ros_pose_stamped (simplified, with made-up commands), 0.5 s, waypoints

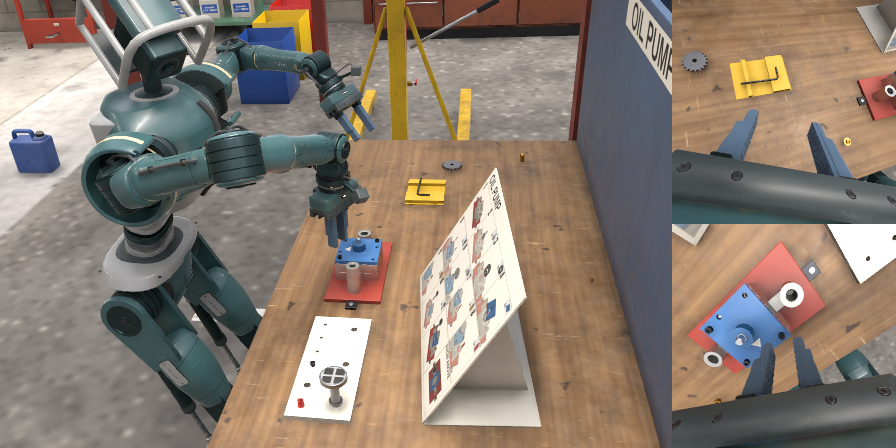R 412 -80 975, -1 0 -100, -45 -89 1, 23. L 409 347 1033, 58 -27 -77, -43 -90 0, 59. Base. Camera 680 -1291 1743, -19 84 -51, 98 17 -8
right_pose: {position: {x: 0.4119, y: -0.0795, z: 0.9747}, orientation: {x: 0.973, y: -0.233, z: -0.003, w: 0.002}}
right_gripper: {position: 0.0232}
left_pose: {position: {x: 0.4093, y: 0.3470, z: 1.0334}, orientation: {x: 0.917, y: -0.205, z: 0.334, w: 0.074}}
left_gripper: {position: 0.0595}
base: {forward: 0.0000, left: 0.0000, turn_left: 0.000}

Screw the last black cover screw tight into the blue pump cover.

right_pose: {position: {x: 0.4095, y: -0.1661, z: 0.9617}, orientation: {x: 0.973, y: 0.231, z: -0.003, w: 0.006}}
right_gripper: {position: 0.0262}
left_pose: {position: {x: 0.4095, y: 0.3469, z: 1.0334}, orientation: {x: 0.917, y: -0.205, z: 0.334, w: 0.074}}
